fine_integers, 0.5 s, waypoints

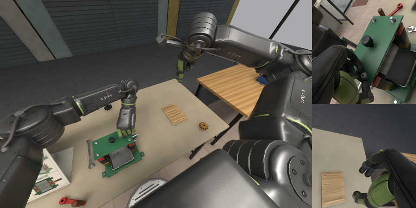R 415 -335 1155, 1 1 -100, 82 -57 0, 38, tips 15 21 124, 23 74 125, 6 73 125, -10 40 66, -21 39 59. L 385 -33 956, 0 0 -100, 81 -59 0, 11, tips 17 -28 106, 18 -66 108, 6 -44 74, -10 -40 66, -21 -39 60. Base. Head -28 47. Camera 94 -41 1423, 60 -32 -73, -47 -88 0
41455,-33536,115534,-27848,-14525,-184,3801,1525,2062,12443,2336,7378,12506,625,7347,12519,-962,4012,6624,-2102,3950,5925,38493,-3267,95556,-28018,-14188,0,1134,1749,-2839,10608,1769,-6578,10764,646,-4368,7398,-993,-4044,6597,-2096,-3893,5984,0,0,0,-4879,8204

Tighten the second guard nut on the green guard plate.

41443,-33532,115556,-27845,-14526,-187,3785,1513,2074,12443,2332,7365,12503,619,7397,12522,-962,4017,6583,-2081,3951,5938,38710,-3288,95617,-15861,-27133,-95,448,1749,-3339,10608,1769,-6078,10764,609,-4384,7393,-997,-4025,6505,-2062,-3896,6002,-2,10,0,-4881,8203
